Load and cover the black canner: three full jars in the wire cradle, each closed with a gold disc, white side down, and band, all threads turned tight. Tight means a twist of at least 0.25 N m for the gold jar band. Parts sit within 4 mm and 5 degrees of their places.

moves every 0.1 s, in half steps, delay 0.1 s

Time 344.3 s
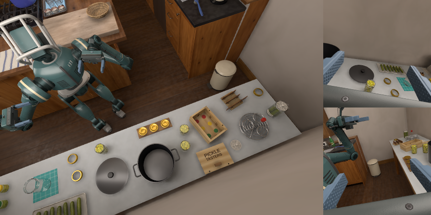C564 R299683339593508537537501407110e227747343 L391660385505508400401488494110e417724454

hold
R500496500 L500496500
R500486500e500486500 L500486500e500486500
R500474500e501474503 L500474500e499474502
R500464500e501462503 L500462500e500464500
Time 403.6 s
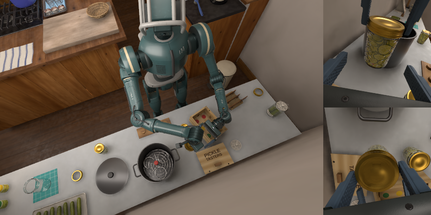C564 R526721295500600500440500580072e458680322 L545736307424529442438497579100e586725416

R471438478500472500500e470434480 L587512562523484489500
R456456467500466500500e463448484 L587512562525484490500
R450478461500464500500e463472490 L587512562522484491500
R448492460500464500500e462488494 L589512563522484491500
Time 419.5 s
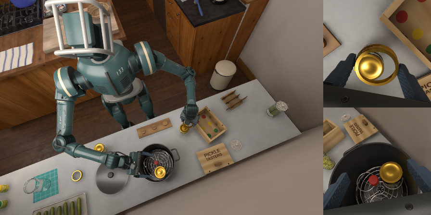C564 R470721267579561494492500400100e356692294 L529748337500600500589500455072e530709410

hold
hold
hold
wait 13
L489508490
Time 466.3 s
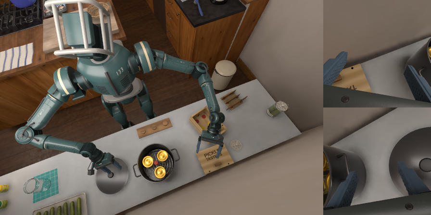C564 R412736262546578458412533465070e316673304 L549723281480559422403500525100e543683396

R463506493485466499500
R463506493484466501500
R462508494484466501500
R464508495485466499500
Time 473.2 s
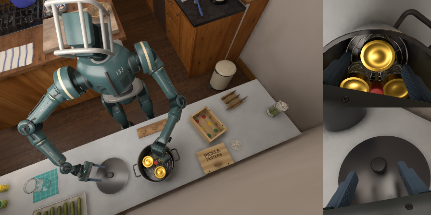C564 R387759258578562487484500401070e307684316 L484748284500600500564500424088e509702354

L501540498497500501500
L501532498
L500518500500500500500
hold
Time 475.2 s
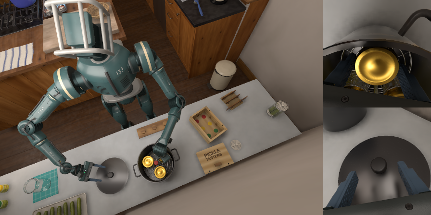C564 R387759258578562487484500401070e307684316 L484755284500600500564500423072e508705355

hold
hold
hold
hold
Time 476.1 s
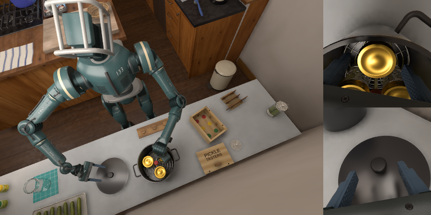C564 R387759258578562487484500401070e307684316 L485747285500600500564500423088e510702354

L500436500
L499452502500506500500
L500472500500540500500
L500492500501578498500
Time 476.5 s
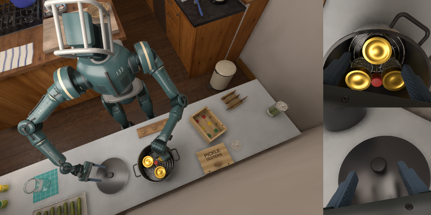C564 R387759258578562487484500401070e307684316 L484736285500600499554500416088e512698352

L500500500501594498500
L500502500500596500500
L500500500500596500500
L500500500500596500500
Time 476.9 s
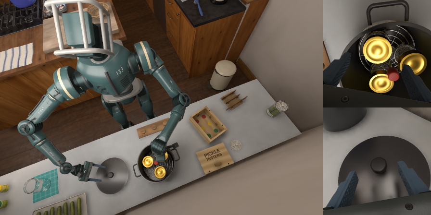C564 R387759258578562487484500401070e307684316 L484736284500600500484500401088e515693352

L500500500500596500500
L500502500500596500500
L500500500500596500500
L502498501500590500500
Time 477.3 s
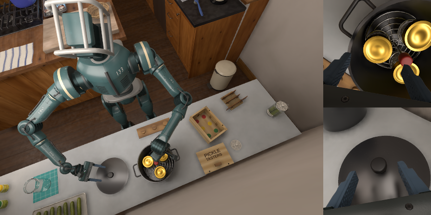C564 R387759258578562487484500401070e307684316 L484736284500600500417500444088e517689352

L513486500493558501500
L526478498487526504500
L547480495479516505500
L564488494472516506500
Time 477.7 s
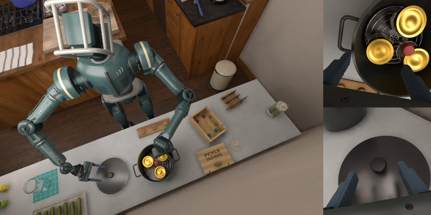C564 R386759258578562487484500401070e307684316 L490732284497599490407494465088e523687357

L574496495470516507500
L576500496469516504500
L577500494468516502500
L577498494468516502500
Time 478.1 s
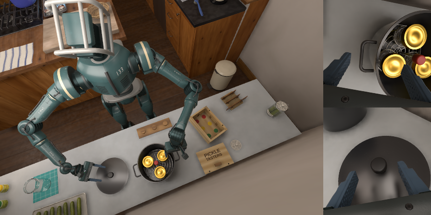C564 R387759258578562487484500401070e307684316 L507731283492594467403484479088e534688372

L577500494467516499500
L577500494466514496500
L580498494467512494500
L580498494468512493500
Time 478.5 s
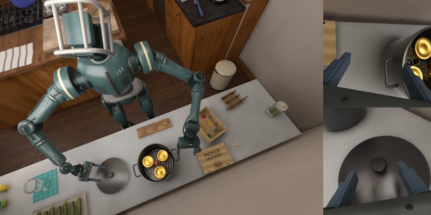C564 R386759258578562487484500401070e307684316 L527731282489582443401485496088e539688386

L579498495467510490500
L579498495466508487500
L576498496466508487500
L570502495471506487500
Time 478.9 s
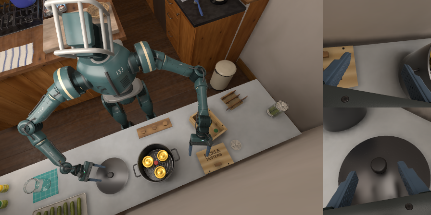C564 R387759258578562487484500401070e307684316 L542731281492568427400493505088e541688396

L555508497477504488500
L537514499484502492500
L518510500491502495500
hold
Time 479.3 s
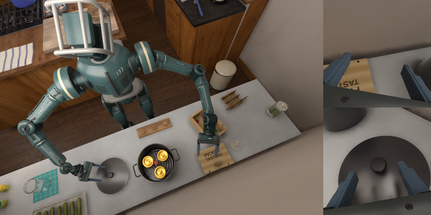C564 R387759258578562487484500401070e307684316 L551733281494559419400500508088e540690398

hold
hold
hold
R514518498
R527536496
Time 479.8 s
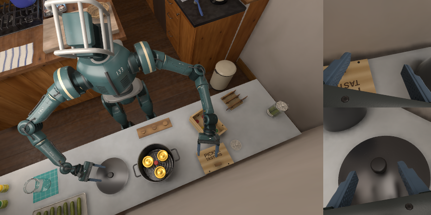C564 R388760258578562487484500401070e308685315 L551733281494559419400501508088e540690398

R532540494
R534536495
R531530496
R525522495500500500460
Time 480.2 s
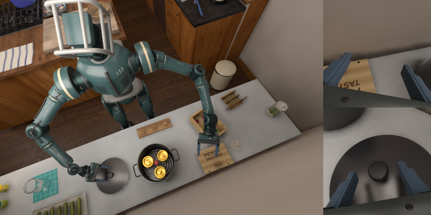C564 R395768257578561487484500401070e315692312 L551733281494559419400501508088e540690398

R515512497500500500460
R505504498499500502460
R500500500499500502466
hold
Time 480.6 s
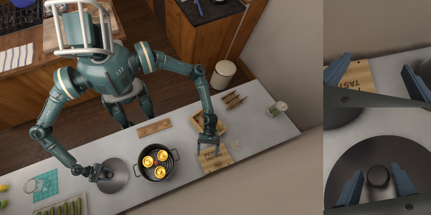C564 R397770256577562487484500401040e316693312 L551733281494559419400501508088e540690398

R500500500
hold
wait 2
R500478500
R502454501
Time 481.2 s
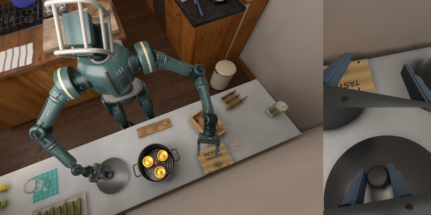C564 R397770256577562487484500401037e316692312 L551733281494559419400500508088e540691398

R505424498
R511404501501498498500
R513394502501496498500
R516392504e479440498
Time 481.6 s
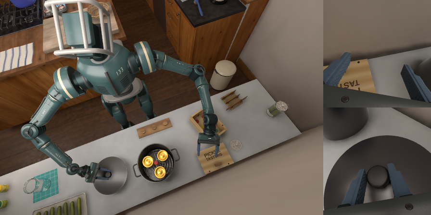C564 R398752257578562488485500401037e310681311 L551733281494559419400500508088e540690398

R524392506498496499500
R535396507498492499500
R555414510500490500500
R578434515501490498500
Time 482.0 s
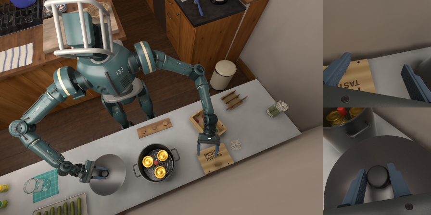C564 R405730258578562491489500401037e310671309 L551733281494559419400501508088e540691398

R597462521501488498500
R605482522500488500500
R608492521498488499500e573496450
R605494522498488499500
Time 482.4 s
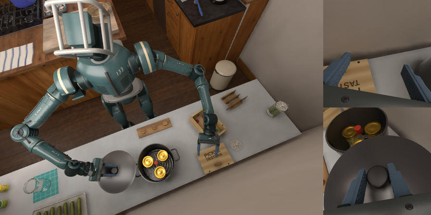C564 R426723263578562499498500400037e323670299 L551733281494559419400501508088e540691398

R605492522500488500500
R607492523500488500500
R607492523498488499500
R605492522499488497500
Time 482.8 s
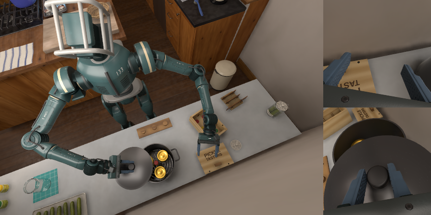C564 R453722269578562507509500400037e342671291 L551733281494559419400501508088e540691398

R601494522501488498500
R595498521500490500500
R574504518500492500500
R546510510500494500500
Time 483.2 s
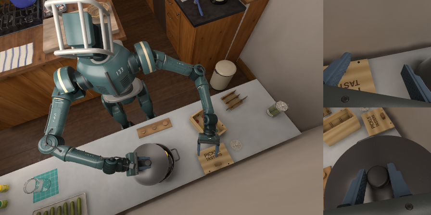C564 R472721273577562513517500401037e361673288 L551733281494559419400501508088e540691398

R521508504
hold
hold
L500500500
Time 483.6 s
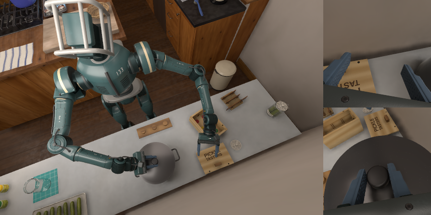C564 R476723274577562514518500402037e364675289 L551733281494559419400500508088e540691398

R499500502
R501510503498500499500
R500520504496500498500
R500522504
R499518502
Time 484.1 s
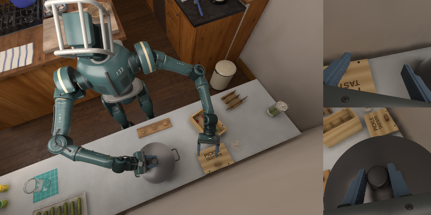C564 R477727274577562513518499402037e364677289 L551733281494559419400500508088e540691398

R500516500
R500514500
R499512502
R499512502
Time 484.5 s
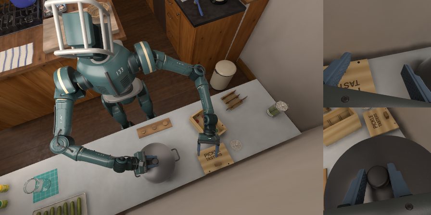C564 R476730274577562513518499402037e365679290 L551733281494559419400500508088e540691398

R500508500
hold
hold
R500506500500500500512
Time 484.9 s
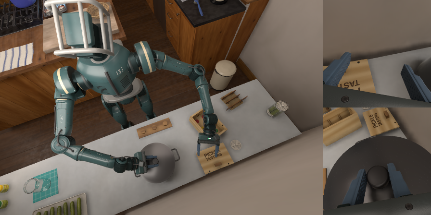C564 R476731274578561514518499402037e365680290 L551733281494559419400501508088e540691398

hold
R500504500
hold
R497498501
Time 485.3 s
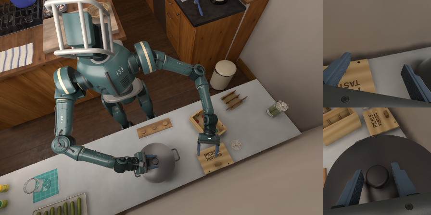C564 R477731274578561514518499402049e365680290 L551733281494559419400500508088e540691398

R486482497e485480495
R470464493
R455450495499502502500
R445444501499506502540
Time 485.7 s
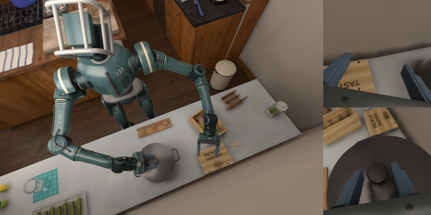C564 R472726274578562513518499402049e358674289 L551733281494559419400500508088e540691398

R435440512501514503540
R427440524503522504540
R425442529502524505500
R427446528500522504500
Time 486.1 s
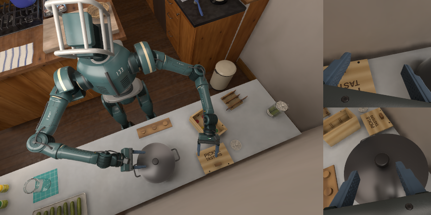C564 R457713277577563504505500400073e341658290 L551733281494559419400500508088e540691398

R442456522500518504500
R461470516503514504500
R480486508
hold
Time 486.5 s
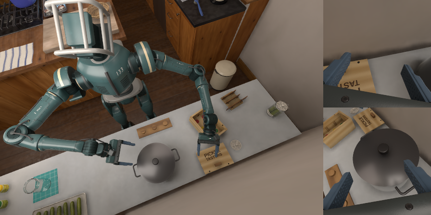C564 R446704282575565494493500400090e332650294 L551733281494559419400500508088e540691398

hold
hold
hold
hold
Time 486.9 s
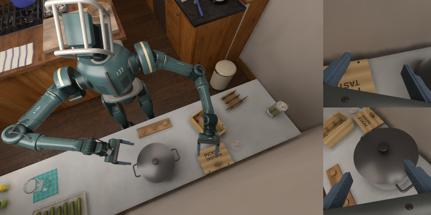C564 R446704282575566495493500400090e332650294 L551733281494559419400500508088e540691398

hold
hold
hold
hold
